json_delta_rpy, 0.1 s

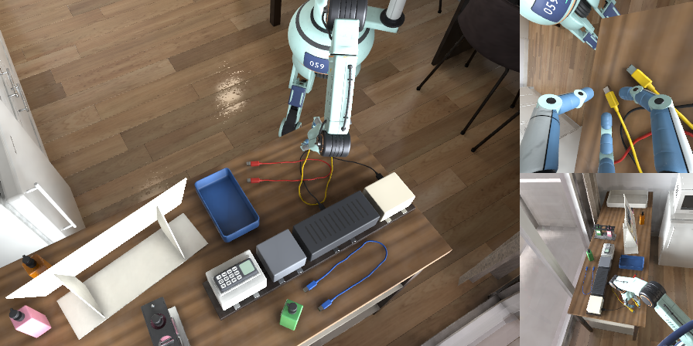R 429 49 40, -60 -26 -76, 70 30 -65, 44, tips 0 -30 146, 26 15 146, -26 15 146. Base. Camera 1275 105 1190, -49 -14 -86, -28 96 0

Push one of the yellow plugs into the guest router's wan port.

{"arm": {"position": {"x": 0.2, "y": -1.0, "z": -1.1}, "rotation": {"roll": 0.0, "pitch": 0.0, "yaw": -3.2}, "grip": 0.27, "thumb": {"thumb_x": 0.0, "thumb_y": 1.0, "thumb_z": -0.5}, "index": {"index_x": -1.5, "index_y": -1.1, "index_z": -0.5}, "middle": {"middle_x": 2.3, "middle_y": -1.5, "middle_z": -0.5}}}
